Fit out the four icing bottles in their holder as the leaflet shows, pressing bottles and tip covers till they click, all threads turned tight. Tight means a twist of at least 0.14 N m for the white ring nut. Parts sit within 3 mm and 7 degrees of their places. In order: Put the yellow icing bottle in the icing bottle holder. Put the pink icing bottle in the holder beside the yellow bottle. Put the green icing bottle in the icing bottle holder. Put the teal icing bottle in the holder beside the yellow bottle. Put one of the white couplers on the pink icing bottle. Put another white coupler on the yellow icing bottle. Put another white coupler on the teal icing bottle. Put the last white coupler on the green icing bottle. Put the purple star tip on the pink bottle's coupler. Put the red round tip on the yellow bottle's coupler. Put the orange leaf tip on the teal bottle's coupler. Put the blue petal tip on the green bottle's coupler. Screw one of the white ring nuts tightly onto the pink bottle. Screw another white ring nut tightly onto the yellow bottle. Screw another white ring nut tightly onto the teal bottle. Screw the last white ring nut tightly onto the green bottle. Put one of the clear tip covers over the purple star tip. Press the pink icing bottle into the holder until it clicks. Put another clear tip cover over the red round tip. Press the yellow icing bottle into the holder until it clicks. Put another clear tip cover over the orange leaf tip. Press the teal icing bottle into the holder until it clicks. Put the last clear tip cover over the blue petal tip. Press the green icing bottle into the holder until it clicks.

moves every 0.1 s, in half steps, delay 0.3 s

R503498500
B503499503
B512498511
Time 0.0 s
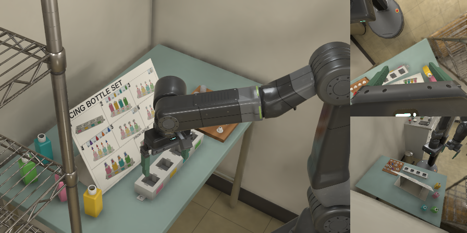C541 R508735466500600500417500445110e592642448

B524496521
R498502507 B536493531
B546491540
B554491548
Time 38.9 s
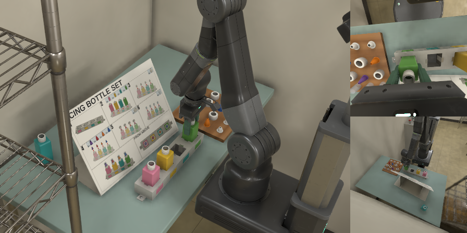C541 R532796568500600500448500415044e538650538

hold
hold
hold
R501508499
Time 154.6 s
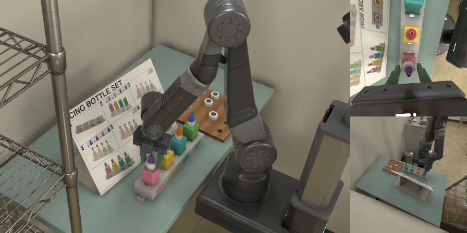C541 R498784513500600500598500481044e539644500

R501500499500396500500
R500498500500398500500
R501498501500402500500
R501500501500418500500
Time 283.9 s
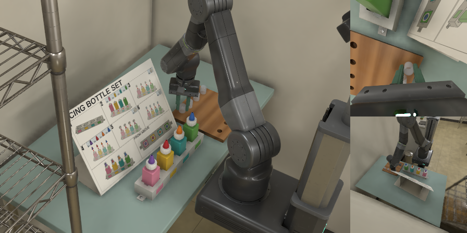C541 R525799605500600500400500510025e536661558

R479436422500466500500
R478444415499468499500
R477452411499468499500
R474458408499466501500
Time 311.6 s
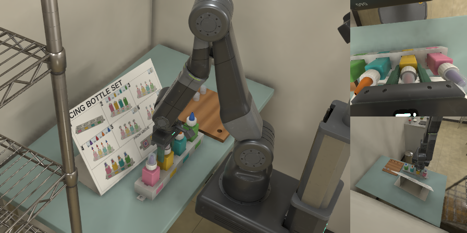C541 R509793532500600500447500415044e531647511

hold
hold
R500494500500500500514
hold
hold
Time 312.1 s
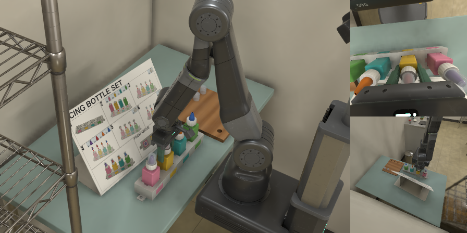C541 R509793532500600500447500415044e531647511

hold
hold
hold
hold
hold
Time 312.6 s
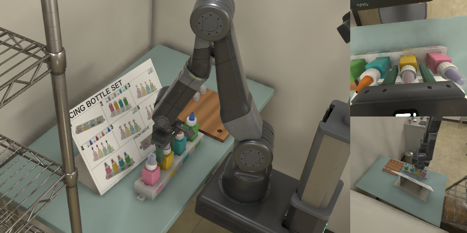C541 R509792532500600500447500415058e532646510

R504500499
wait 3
R501486501
R501468501
R501448499
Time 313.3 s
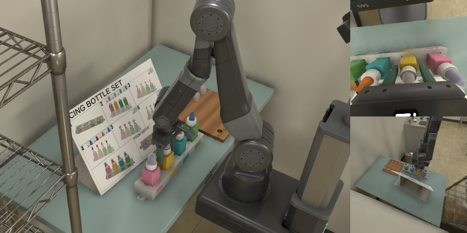C541 R509792531500600500447500415058e532647510

R501434499
R500426500
R501428504500500500479
R508438525
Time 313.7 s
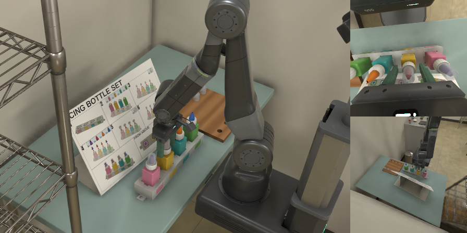C541 R509782531500600500447500415058e546642508

R517452549
R524470575
R529486592
R530498602
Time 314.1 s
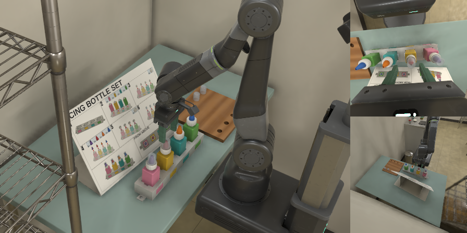C541 R511769537499600500447499415058e561639506

R531506604
R534512604
R532516602
R532520602
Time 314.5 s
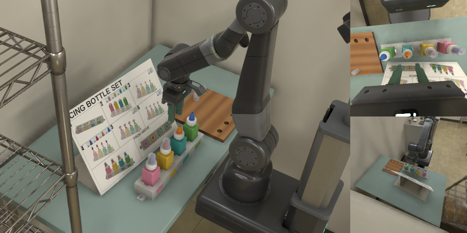C541 R517767557499600499447499415037e559640512

R531524601
R532526600
R532528600
R531532598
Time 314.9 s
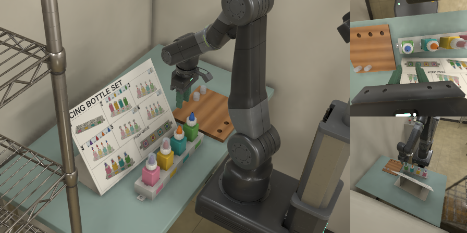C541 R524771579499600499447499415037e552643525

R530536597
R531540595
R530544594
R529550589
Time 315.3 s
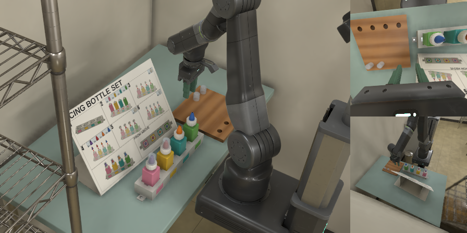C541 R531777600500600499447499415037e548649542

R528556585
R523556574
R519554558
R513542539
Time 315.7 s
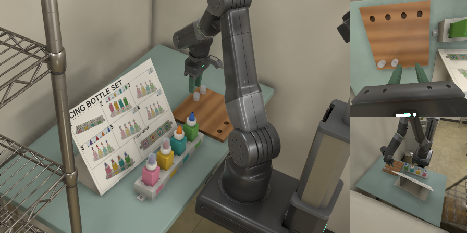C541 R537788620500600499447499415037e547659560

R509528522
R504512507
hold
hold
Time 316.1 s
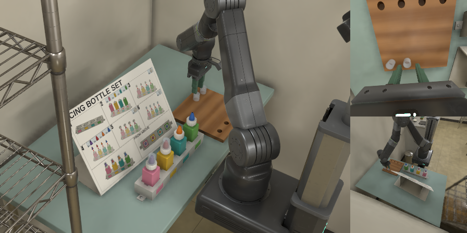C541 R540797630500600499447499415037e546667571

hold
hold
hold
R499498496
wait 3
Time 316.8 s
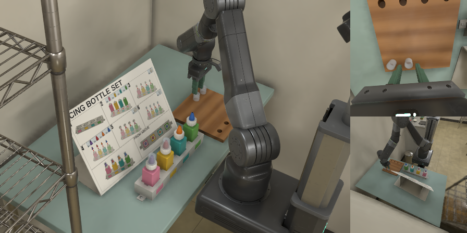C541 R540798630500600500447500415037e546667571

R500512497
R499526499
R499530499
R499526499
R500524497
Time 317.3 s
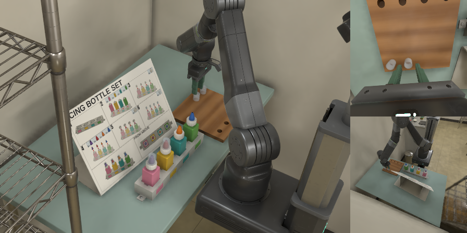C541 R540800629500600500447500415037e545669572

R501518499
R503510497
hold
R500498497
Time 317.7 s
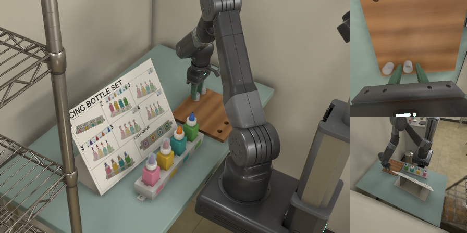C541 R539806630500600500447500415037e544672575

R499498499500500500463
hold
hold
hold
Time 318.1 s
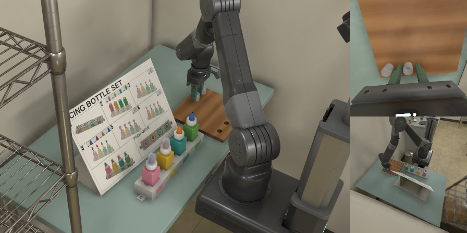C541 R540806630500600500447500415037e544672576

hold
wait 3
R502482496
R500464492
R496442474
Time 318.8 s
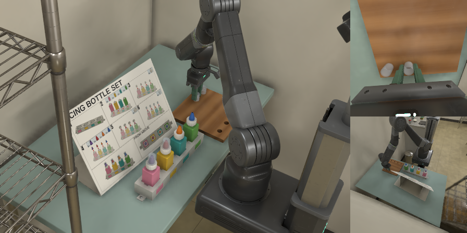C541 R539807630500600500447500415025e544673576

R490426455
R484422434
R482428420
R480438411500500500500
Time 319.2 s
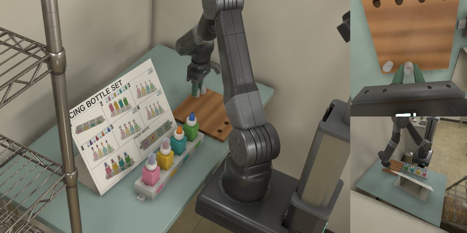C541 R538795625500600500447500415025e545664567

R478444407
R479448404
R477452402
R477458400
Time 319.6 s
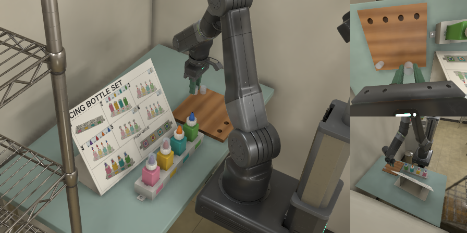C541 R534782607500600501447501415025e547652548

R476462398
R476466398
R475472397
R473478395
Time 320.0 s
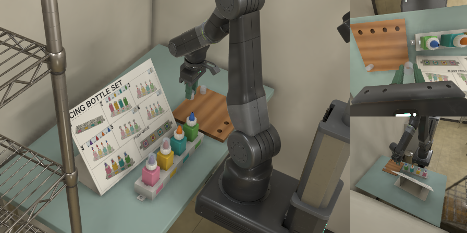C541 R529772586500600501447501415025e552644529

R475484397
R479496404
R481506415
R484512440
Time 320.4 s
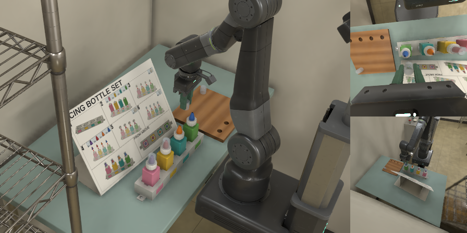C541 R524767564500600501447501415025e560640513

R489512464
R494508484
R499504496
hold
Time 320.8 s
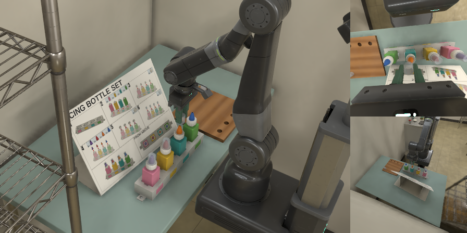C541 R521769550500600501447500415025e562639508

hold
hold
hold
R499500501
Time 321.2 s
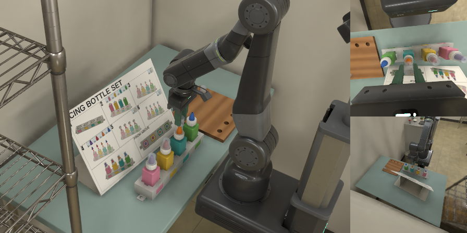C541 R521770549500600500447500415025e562639508

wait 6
R500510500
R500518500
R501528501
R501532499
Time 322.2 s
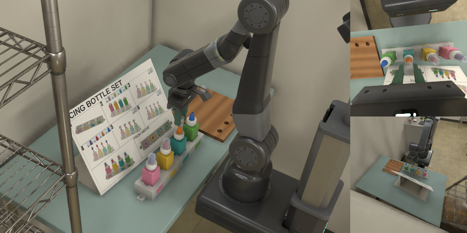C541 R520770550500600500447500415025e560639509

R501528499
R500520500
R500518500
R500518500
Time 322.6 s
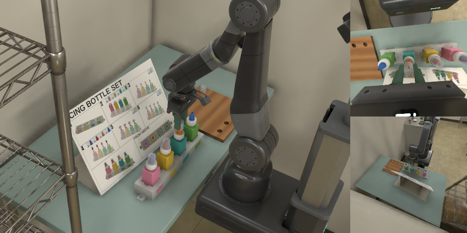C541 R520776550500600500447500415025e554640512

R501516499
R501518499
hold
hold
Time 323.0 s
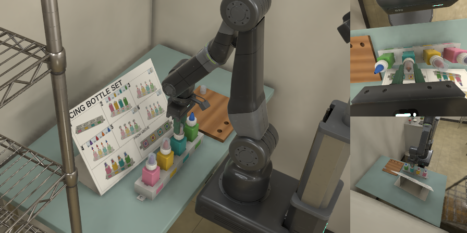C541 R520779550500600500447500415025e551641514

hold
R501510499
R501504499
R501500499
R501496499
hold
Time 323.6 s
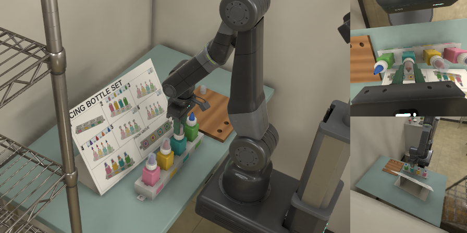C541 R520780550500600500447500415025e551641514

R500496500
hold
hold
R500496500500500500533
hold
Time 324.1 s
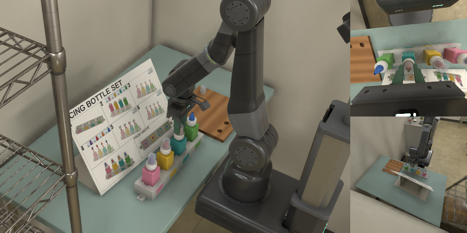C541 R520779550500600500447500415025e551641514

hold
hold
hold
hold
R501508499
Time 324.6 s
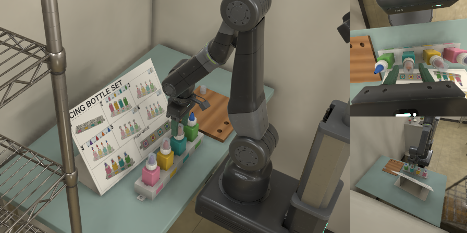C541 R520779550500600500447500415058e552641514

R501520499
R500538500
R500556500
R500556500
R501540499
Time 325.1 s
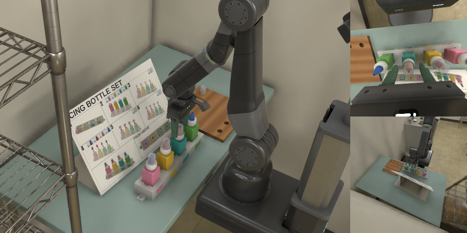C541 R520782550500600500447500415058e547642517

R501522499
hold
hold
R501500499500500500460
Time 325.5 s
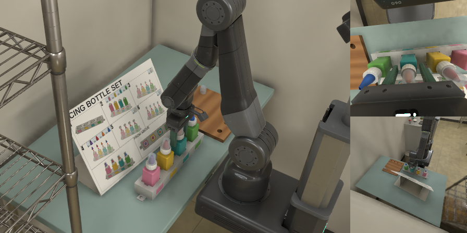C541 R520792550500600500447500415058e536647523

R501500499500500500460
R500500500500500500460
hold
R500498500500500500490
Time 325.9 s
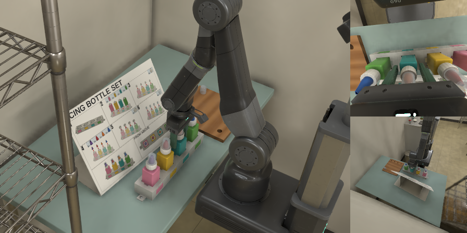C541 R520793550500600500447500415058e536647523

R500498500500500500490
R500498500500500500490
R500492500
R500486500
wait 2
R500504500
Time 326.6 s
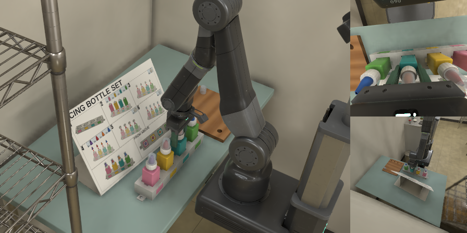C541 R520792550500600500447500415044e537646522

R501510499
R501512499
R501512499
R500514500
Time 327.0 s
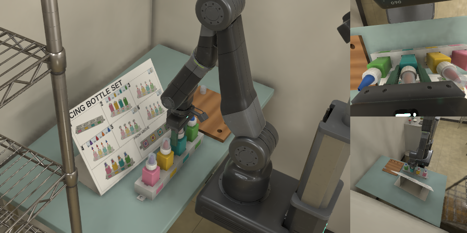C541 R520792550500600500447500415044e536647522

R500516500
hold
hold
R500516500500498500500
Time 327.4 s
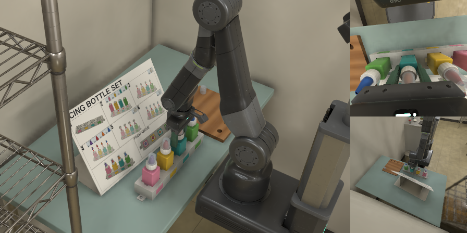C541 R520793550500600500447500415044e535647523

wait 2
R500510500
R500504500
R500500500
R500496500
R500494500
hold
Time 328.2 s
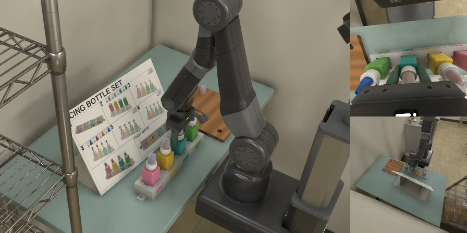C541 R520793550500600500447500415044e536647523

hold
R500494500500498500514
hold
hold
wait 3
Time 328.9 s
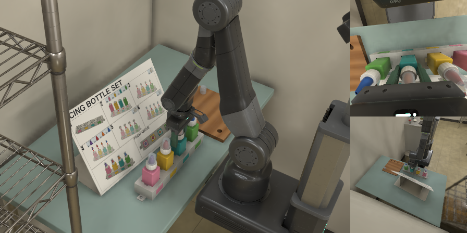C541 R520793550500600500447500415051e536647522

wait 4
R503500500
hold
R501500499
hold
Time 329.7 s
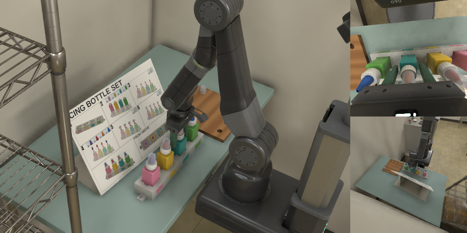C541 R520792550500600500448500415058e536647522

hold
R501486499
R501470499
R501448499
R500434500
R501428499
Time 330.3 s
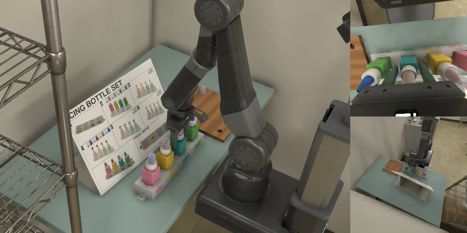C541 R520790550500600500448500415058e540645520

R503430503500500500479
R508440525
R515456550
R521478578
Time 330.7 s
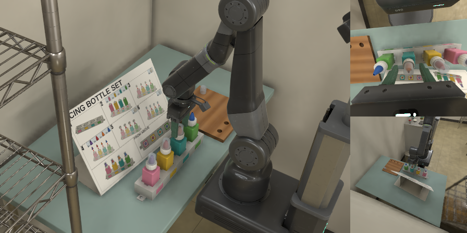C541 R521776550500600500448500415058e557640511

R527496596
R529512605
R529518605
R531522604
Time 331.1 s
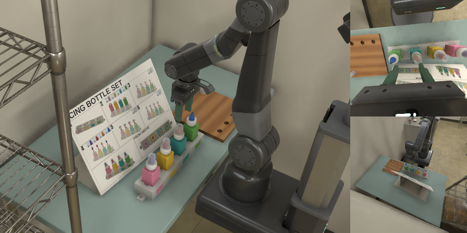C541 R524768562499600500448499415036e559640515

R531526601
R531530601
R530532602
R528534601
